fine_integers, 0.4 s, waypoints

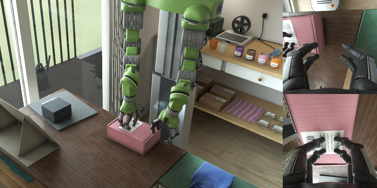R 451 94 970, 0 0 -100, 100 6 0, 21, tips 18 -19 146, 18 18 146, -18 18 146, -18 -19 146. L 450 299 1012, 0 -26 -97, 0 97 -26, 60, tips 18 38 146, 18 -38 146, -18 -38 147, -18 38 147. Base. Camera 1520 946 1968, -69 -51 -51, -61 79 5
45058,9373,96979,21565,22834,-24,2087,1818,-1887,14639,1842,1800,14645,-1842,1816,14650,-1842,-1867,14642,45027,29881,101194,-38,-31129,4109,6025,1845,3826,14627,1842,-3799,14637,-1842,-3789,14659,-1842,3800,14660,0,0,0

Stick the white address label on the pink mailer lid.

44997,9267,95727,21468,22951,-19,2164,1818,-1988,14643,1842,1958,14686,-1842,1977,14681,-1842,-1899,14696,44975,29897,101202,-43,-31137,4101,6016,1845,3842,14628,1842,-3756,14634,-1842,-3845,14656,-1842,3832,14663,-15,18,2
